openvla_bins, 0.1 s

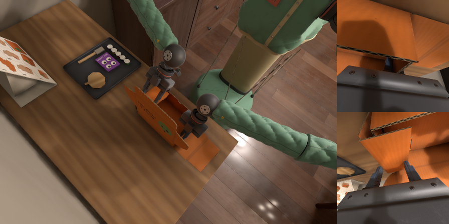R -80 -67 880, -49 70 52, 71 67 -23, 60. L 61 111 898, -43 66 61, 71 66 -22, 3. Base. Camera 866, 11 -42 -90

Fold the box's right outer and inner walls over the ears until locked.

128 131 132 128 129 129 117 128 128 128 128 128 128 1 128 128 128
